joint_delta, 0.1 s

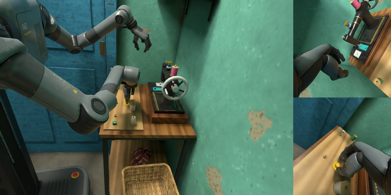R joints 45 17 -64 91 53 -56 -9, 479 158 48, 1 1 -100, 16 99 1, 28, tips 17 24 124, 26 69 124, 6 69 124, -13 40 67. L joints 21 48 -1 116 44 -87 -10, 592 351 284, 17 30 -94, -87 49 0, 31, tips 17 -22 123, 26 -70 124, 6 -71 124, -13 -40 67. Torso joints 658. Base. Camera 332 -662 548, 26 82 -50, 96 -25 10

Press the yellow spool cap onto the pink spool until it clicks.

R494494493483498514490494t500504500i500499500m500499500r500500499 L500500500500500500500499t500500500i500500500m500500500r500500499 B500500500
